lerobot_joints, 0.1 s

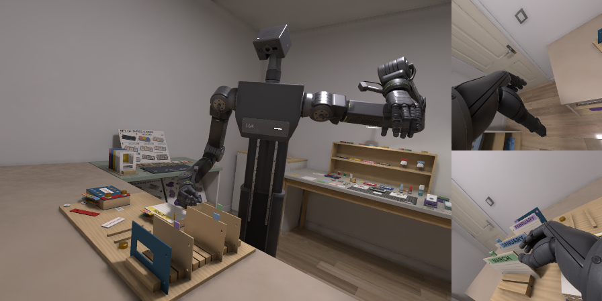R joints -35 12 7 107 117 -31 -25, 354 -176 116, 41 89 -17, 91 -42 0, 8, tips 12 29 104, 20 50 105, 5 50 105, -8 34 55, -18 33 50. L joints -45 82 68 133 80 -81 36, 395 361 419, 0 0 -100, -100 0 0, 81, tips 13 10 103, 18 -89 104, 3 -90 105, -11 -90 102, -24 -88 86. Torso joints 846. Base. Camera 1102 124 400, -96 -27 -12, -28 95 10
{"right_j1.pos": -35.0, "right_j2.pos": 11.6, "right_j3.pos": 6.5, "right_j4.pos": 107.4, "right_j5.pos": 116.7, "right_j6.pos": -31.0, "right_j7.pos": -25.4, "right_grip.pos": 10, "right_thumb_x.pos": 12.3, "right_thumb_y.pos": 29.2, "right_thumb_z.pos": 103.9, "right_index_x.pos": 20.2, "right_index_y.pos": 49.7, "right_index_z.pos": 105.3, "right_middle_x.pos": 5.4, "right_middle_y.pos": 49.5, "right_middle_z.pos": 105.4, "right_ring_x.pos": -8.5, "right_ring_y.pos": 33.9, "right_ring_z.pos": 55.5, "right_little_x.pos": -17.6, "right_little_y.pos": 32.5, "right_little_z.pos": 49.7, "left_j1.pos": -44.9, "left_j2.pos": 82.3, "left_j3.pos": 68.2, "left_j4.pos": 132.7, "left_j5.pos": 79.8, "left_j6.pos": -80.7, "left_j7.pos": 36.0, "left_grip.pos": 100, "left_thumb_x.pos": 12.6, "left_thumb_y.pos": 10.4, "left_thumb_z.pos": 103.3, "left_index_x.pos": 17.7, "left_index_y.pos": -89.1, "left_index_z.pos": 104.2, "left_middle_x.pos": 3.3, "left_middle_y.pos": -89.6, "left_middle_z.pos": 105.2, "left_ring_x.pos": -10.5, "left_ring_y.pos": -90.1, "left_ring_z.pos": 102.1, "left_little_x.pos": -23.6, "left_little_y.pos": -87.9, "left_little_z.pos": 85.7, "t1.pos": 846.2, "forward.pos": 0.0, "left.pos": 0.0, "turn_left.pos": 0.0}

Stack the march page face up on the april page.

{"right_j1.pos": -34.7, "right_j2.pos": 12.0, "right_j3.pos": 5.1, "right_j4.pos": 107.4, "right_j5.pos": 116.8, "right_j6.pos": -29.7, "right_j7.pos": -25.8, "right_grip.pos": 10, "right_thumb_x.pos": 12.0, "right_thumb_y.pos": 28.6, "right_thumb_z.pos": 104.5, "right_index_x.pos": 20.2, "right_index_y.pos": 50.3, "right_index_z.pos": 105.3, "right_middle_x.pos": 5.5, "right_middle_y.pos": 49.5, "right_middle_z.pos": 105.4, "right_ring_x.pos": -8.5, "right_ring_y.pos": 34.0, "right_ring_z.pos": 55.4, "right_little_x.pos": -17.4, "right_little_y.pos": 32.6, "right_little_z.pos": 49.4, "left_j1.pos": -44.9, "left_j2.pos": 82.2, "left_j3.pos": 68.2, "left_j4.pos": 132.7, "left_j5.pos": 79.8, "left_j6.pos": -80.7, "left_j7.pos": 36.0, "left_grip.pos": 100, "left_thumb_x.pos": 12.6, "left_thumb_y.pos": 10.4, "left_thumb_z.pos": 103.3, "left_index_x.pos": 17.7, "left_index_y.pos": -89.1, "left_index_z.pos": 104.2, "left_middle_x.pos": 3.4, "left_middle_y.pos": -89.6, "left_middle_z.pos": 105.2, "left_ring_x.pos": -10.5, "left_ring_y.pos": -90.1, "left_ring_z.pos": 102.1, "left_little_x.pos": -23.6, "left_little_y.pos": -87.9, "left_little_z.pos": 85.7, "t1.pos": 846.2, "forward.pos": 0.0, "left.pos": 0.1, "turn_left.pos": 0.0}
